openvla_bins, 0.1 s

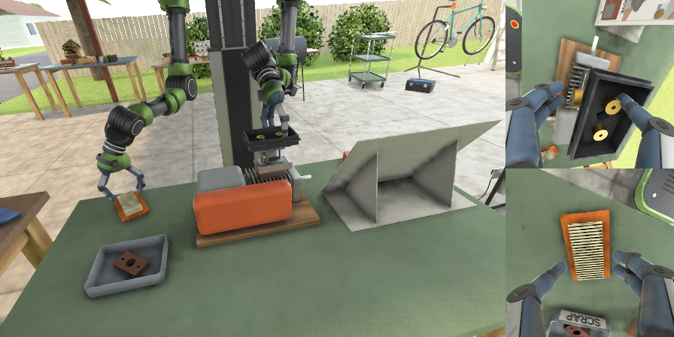R -416 77 817, 6 85 52, 80 -35 49, 66, tips 0 -42 146, 12 41 147, -12 41 146. L 73 -106 752, 15 94 30, 35 23 -91, 78, tips 0 49 145, 12 -46 146, -12 -46 147. Base. Camera 532, -6 -85 -52

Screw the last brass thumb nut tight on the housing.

128 129 128 128 128 128 133 128 128 128 128 128 128 128 128 128 123 127 131 128 128 128 161 128 129 128 128 128 128 128 128 128 128 128 128
